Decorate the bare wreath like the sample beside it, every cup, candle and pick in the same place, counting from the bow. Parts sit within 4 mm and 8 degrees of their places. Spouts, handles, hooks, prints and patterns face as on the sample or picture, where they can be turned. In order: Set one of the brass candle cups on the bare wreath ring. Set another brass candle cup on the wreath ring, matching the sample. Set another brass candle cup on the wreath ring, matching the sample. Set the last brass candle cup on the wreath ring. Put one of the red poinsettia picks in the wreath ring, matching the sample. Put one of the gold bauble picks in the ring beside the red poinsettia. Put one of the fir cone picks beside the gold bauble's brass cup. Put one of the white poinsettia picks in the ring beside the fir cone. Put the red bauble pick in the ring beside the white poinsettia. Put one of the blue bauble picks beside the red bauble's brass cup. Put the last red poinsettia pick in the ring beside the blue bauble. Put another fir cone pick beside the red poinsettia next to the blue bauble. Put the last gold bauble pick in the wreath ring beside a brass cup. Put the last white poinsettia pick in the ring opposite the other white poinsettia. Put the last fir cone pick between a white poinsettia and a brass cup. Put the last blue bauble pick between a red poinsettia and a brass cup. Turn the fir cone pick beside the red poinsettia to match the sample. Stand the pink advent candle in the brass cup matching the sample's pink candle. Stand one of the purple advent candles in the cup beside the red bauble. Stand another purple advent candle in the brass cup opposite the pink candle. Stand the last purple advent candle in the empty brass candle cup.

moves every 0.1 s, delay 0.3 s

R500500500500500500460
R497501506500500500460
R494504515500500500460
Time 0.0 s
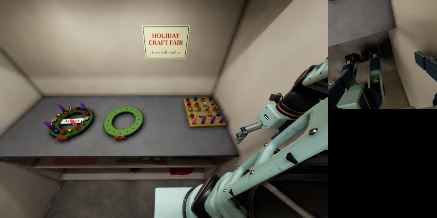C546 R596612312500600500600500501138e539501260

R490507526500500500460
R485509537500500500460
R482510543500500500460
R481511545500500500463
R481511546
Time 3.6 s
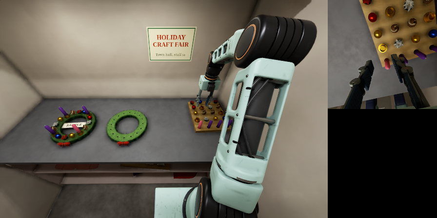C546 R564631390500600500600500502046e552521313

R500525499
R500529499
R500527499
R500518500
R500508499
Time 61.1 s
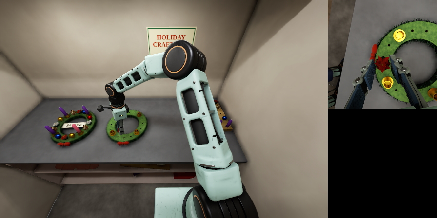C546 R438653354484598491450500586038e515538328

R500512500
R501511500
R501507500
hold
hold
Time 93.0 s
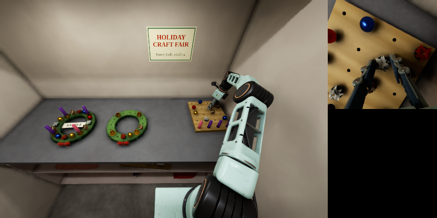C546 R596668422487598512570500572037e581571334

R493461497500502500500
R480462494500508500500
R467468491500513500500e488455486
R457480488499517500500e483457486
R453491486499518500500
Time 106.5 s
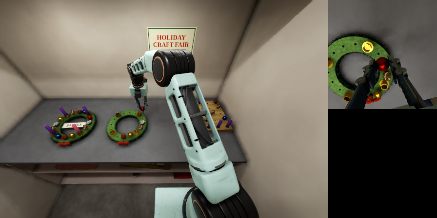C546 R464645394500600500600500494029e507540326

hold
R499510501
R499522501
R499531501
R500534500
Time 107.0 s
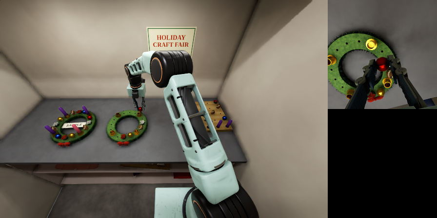C546 R463647394500600500600500495029e506541327

R500527500
R500519500
R501514500
R501511500
R500507500
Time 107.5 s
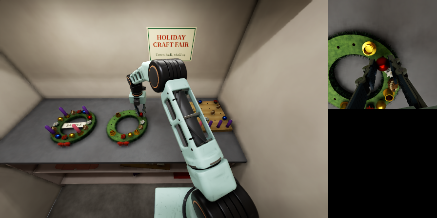C546 R463662394500600500600500495029e504548330

R500505500500500499500
hold
hold
R501507500
R501512500
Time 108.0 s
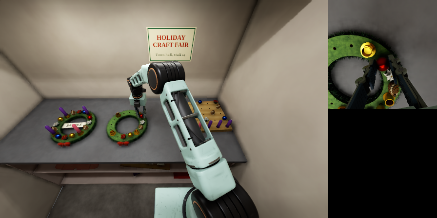C546 R463664394500600500600500495029e503549331

R500514500
R500514500
hold
hold
R500506500
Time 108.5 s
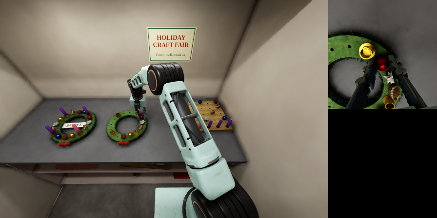C546 R462667394500600500600500495030e503551332

R500504500
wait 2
R500502500500500500516
R500501500
hold
R500499500
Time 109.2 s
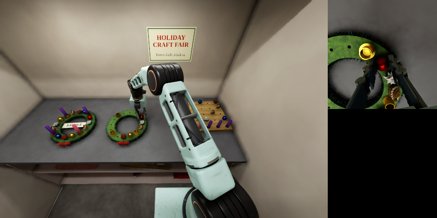C546 R463667394500600500600500495030e503551332

hold
hold
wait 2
R500490500
R501479500
R504468501
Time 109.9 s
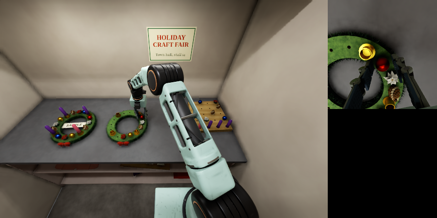C546 R463668394500600500600500495046e503551332

R510464503
R524469509500499500500
R539478515501498500500
R548489518502498500500
R550497518502498500500
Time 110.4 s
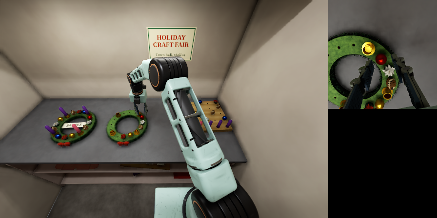C546 R466653395500600501600500495046e508542328

R551501519502498500500
R551502518502498500500e530499505
R552502519503498500500
R551501518503498500500
R550501518502498500500
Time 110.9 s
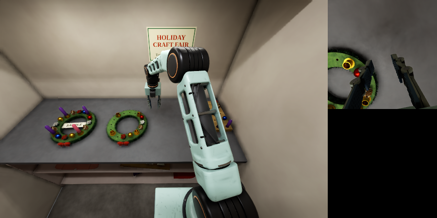C546 R492650405500600504600500499046e523538330

R550502518502498500500
R551502519503498500500
R551502519503498500500
R550501518502498500500
R550502518502498499500
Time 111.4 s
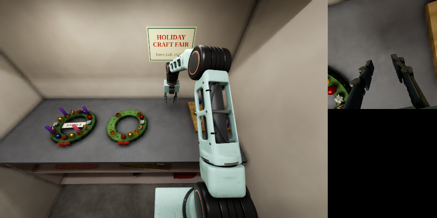C546 R520650415499600509600501503046e537540333

R550502518503498499500
R550501518503498500500
R551501518503498500500
R551502518503498499500
R550502518503498499500
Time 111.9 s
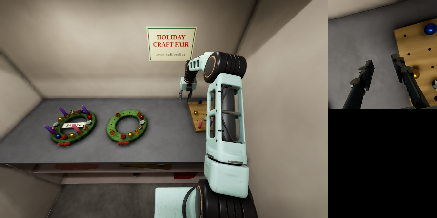C546 R548651424498599513600501507046e551547336

R547501517503498500500
R537501513
R525501509501499499500
R512501505
hold
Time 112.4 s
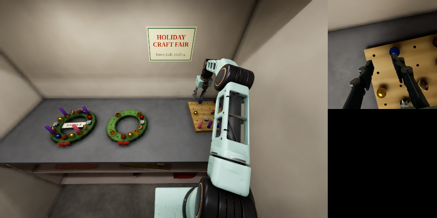C546 R574652434497598517599501511046e562560339

hold
hold
R499510501
R499521501
R499529500
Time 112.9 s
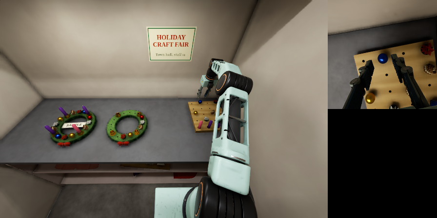C546 R579652436498598518599500512046e563563340

R500529500
R500523500
R500517500
R500509500
hold
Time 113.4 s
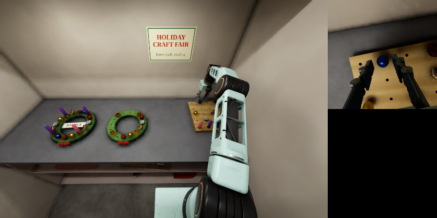C546 R579664436498598517599500512046e563570342

hold
hold
R500499500500500500477
hold
hold
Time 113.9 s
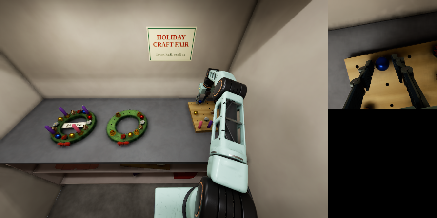C546 R579667436498598518599500512046e564571342

hold
hold
hold
hold
R500500500500500500504
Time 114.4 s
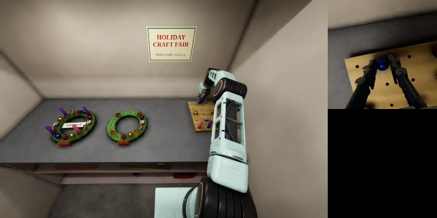C546 R579667436498598518599500512030e564571342

hold
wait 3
R500491500
R499480500
R496468499
R490464497
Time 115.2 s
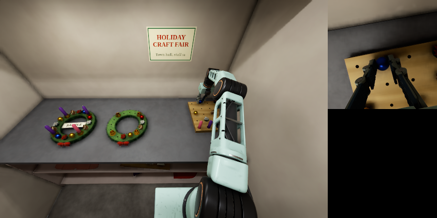C546 R579666436498598518599500512030e563570341

R475467494500499500500
R460476491500498500500
R451486490500497500500
R448494489499497501500
R448499489499497501500e483484496
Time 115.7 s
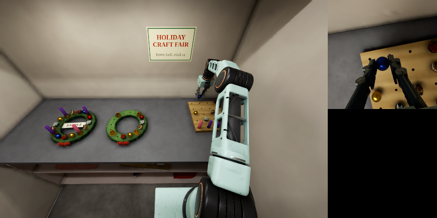C546 R568649434498598519599499513030e559555338

R447499490500496500500
R447498489500496500500
R447498489499497500500
R447499489499497501500
R448499489500497501500
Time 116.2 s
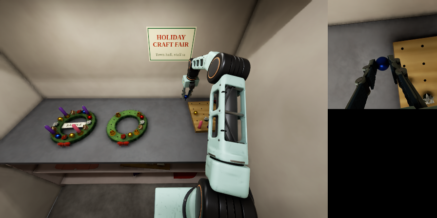C546 R540648428497598518598499520030e548544335

R449499489500497500500
R447499489500496500500
R446499489500496500500
R448498489500497501500
R448499488500497501500
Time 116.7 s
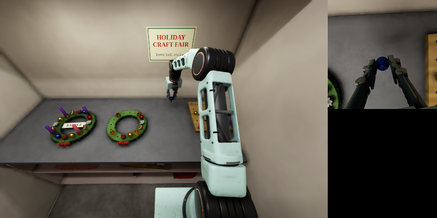C546 R511647422496598518597499525030e534540333

R447499488500497501500
R446499489500497500500
R447499489500496500500
R448499489500496500500
R449499489500497501500
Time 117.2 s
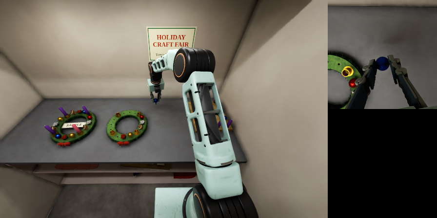C546 R482646415494598517595500531030e519541331

R449500490500497501500
R452501490500497500500
R461501492500498500500
R474501494
R488501497
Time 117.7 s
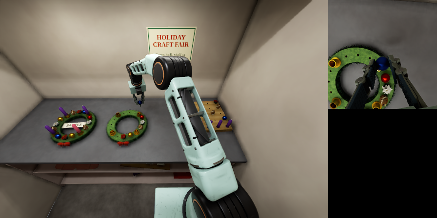C546 R454646410493598517593500537030e505546330

R497501499
hold
hold
R499509500
R499520500
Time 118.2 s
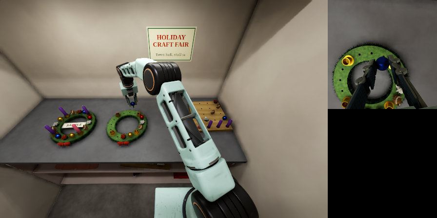C546 R447647408493598517593500537030e501549329

R499529501
R500530501
R500524500
R500516499
R500512500
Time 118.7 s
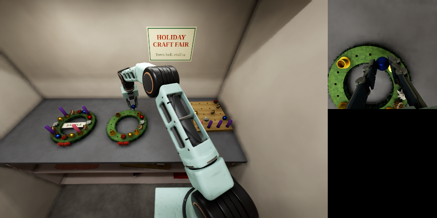C546 R447657408493598517593500537030e499554332

R500511500
R500507500
hold
hold
R500508501
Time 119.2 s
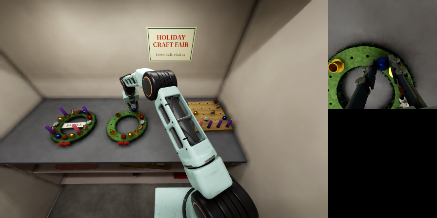C546 R447663408493598517593500537030e498557333

R500513500
R500516500
R500515500e501508504
R500511501
hold
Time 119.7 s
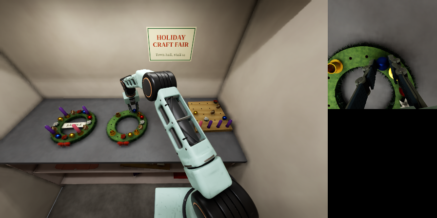C546 R447666408493598517593500537030e498559333

R500507501
R500505501
hold
R500504501
hold
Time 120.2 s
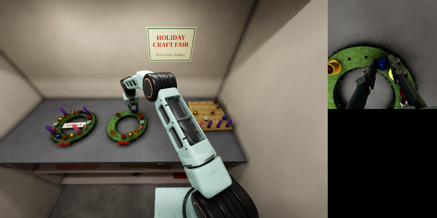C546 R447667408493598517593500538030e498559334

hold
R500502501500500500523
R500500501
hold
hold
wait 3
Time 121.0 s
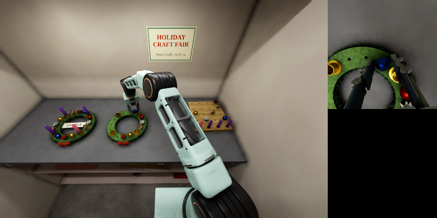C546 R447667408493598517593500538053e499559334

hold
R500490500
R501478500
R505467500
R512462502500501500500
R529469505500504499500
R545480508501506499500
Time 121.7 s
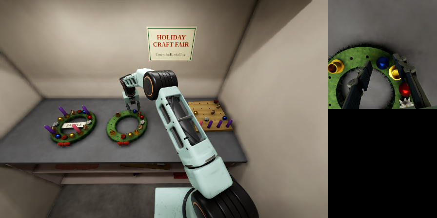C546 R447660408493598517593500538053e500554332

R553491510501508499500
R554497510501509499500
R554501510501509499500
R555502510501509499500
R555502510501510500500
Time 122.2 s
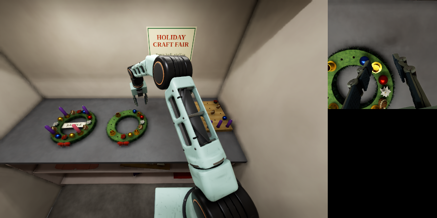C546 R468648412496598519596498528053e511542330

R555501510502510499500
R556501510502509499500
R555501510502509499500
R556501510502509499500
R556502510502509499500
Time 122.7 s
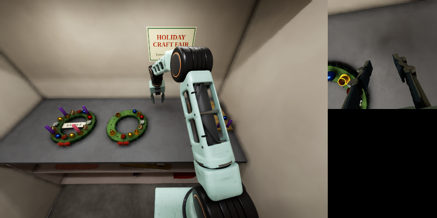C546 R498649417501597522599497510053e523537330

R556502510501510500500
R555502510501510500500e525503503
R556501510502509499500
R555501510503509499500
R555501510502509500500
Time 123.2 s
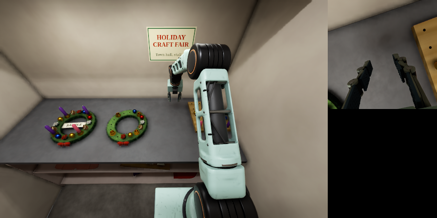C546 R529650423505597525600497492053e536538331

R555501510502509500500
R556502509502509500500
R555501509503510500500
R556502510503510500500
R554501510502509500500
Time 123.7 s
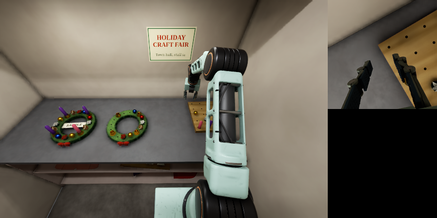C546 R559651428510596527597497475053e548542333

R556502510502509500500
R555501510503509499500
R554501509503509499500
R552501509502508500500
R541502507501505500500
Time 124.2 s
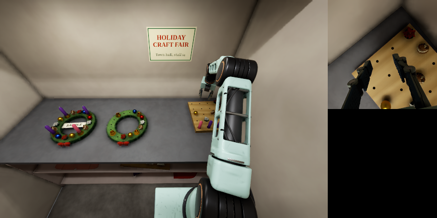C546 R589652433514595528591499458053e560552336

R528501505501502500500
R513500503
hold
hold
hold
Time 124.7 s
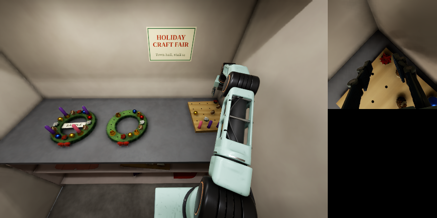C546 R611652437517594529586500449053e569564338

R500510499
R500521499
R500530500
R500529501
R500524500
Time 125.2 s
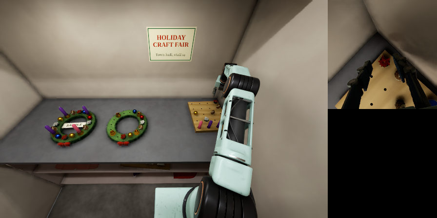C546 R612655437517594529586500449053e569565338

R500517500
R500509500
hold
hold
R500500500500501500478
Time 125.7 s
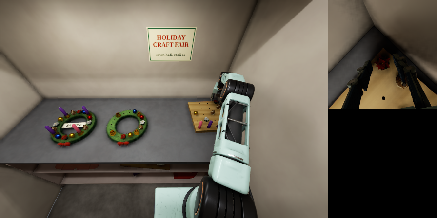C546 R612668437517594529586500449053e569572340

R500500500
hold
hold
hold
hold
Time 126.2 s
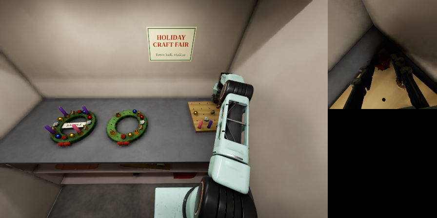C546 R612668437518594529586500449038e569572340

R500500500500500500492
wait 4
R500490500
R500479500
R499467499
R496462499500498500500
R485460498500495500500
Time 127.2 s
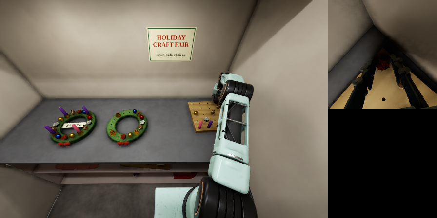C546 R612665437518594530586500449038e569569339

R473465496500492500500
R459478494499489500500
R450493492499487500500
R447501492500486500500e488475490
R447501492500486500500
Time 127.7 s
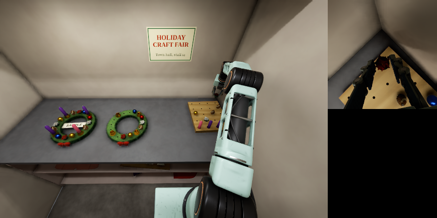C546 R603646436515594532590500457038e565552334

R446500492499486501500
R446500493499486501500
R447501492500486500500
R446501492500486500500
R447500492500487500500
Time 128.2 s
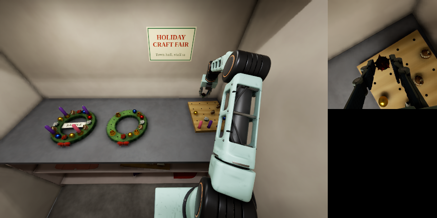C546 R574645431507594534598500481038e557540330

R446500492499487501500
R447501491499486501500
R448501492500486500500
R447500492500486500500
R446500492500486501500
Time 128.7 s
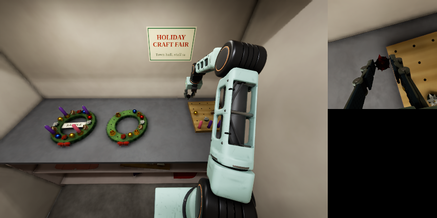C546 R545646427498594534600500507038e549535328

R447501492500487501500
R446501492500486500500
R446500491500486500500
R447500491500486501500
R448501492500487500500
